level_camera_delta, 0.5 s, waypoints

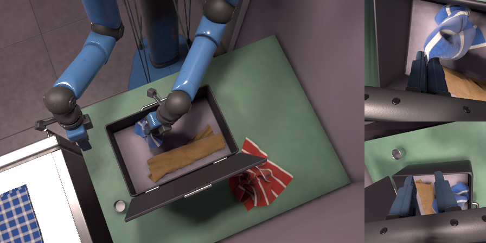R -303 1050 177, 4 95 -32, -37 31 87, 31. L -113 1179 242, -46 87 -19, 80 50 34, 6. Base. Camera 1339, 0 97 22, 100 0 0

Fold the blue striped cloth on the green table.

R500500500 L532522513500500500494 B500500500
